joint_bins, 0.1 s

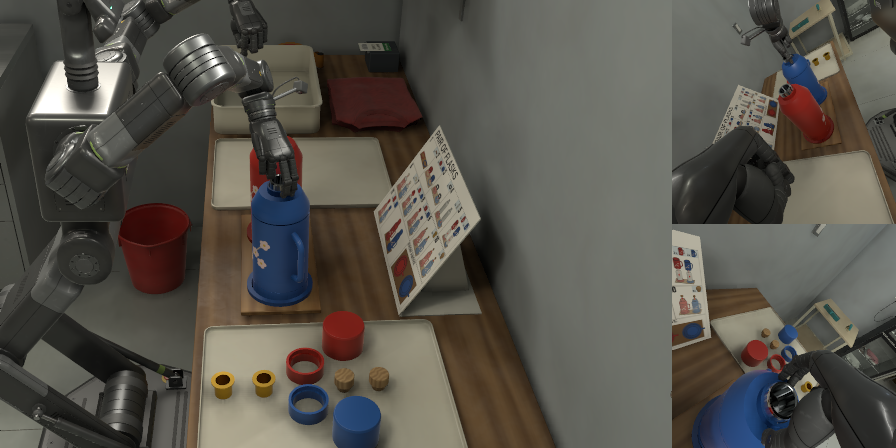R joints 137 9 -122 107 110 -92 147, 395 -90 296, 0 0 -100, 37 -93 0, 62, tips 15 8 124, 24 85 125, 6 85 125, -10 43 57, -22 41 52. L joints 106 89 -73 102 125 -95 -41, 323 406 372, 0 -1 -100, -43 90 -1, 0, tips 21 -44 81, 17 -46 124, 6 -43 74, -10 -40 67, -22 -38 60. Torso joints 318. Base. Camera 341 -1526 1181, 10 82 -57, 99 -9 4

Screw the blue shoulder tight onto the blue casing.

128 141 132 143 108 141 101 187 128 128 128 128 127 128 128 127 128 128 128 130 128 128 129 128 128 128 128 128 128 128 0 128 128 128 128 128 128 128 128 128 128 128 128 128 128 128 128 128 128 128
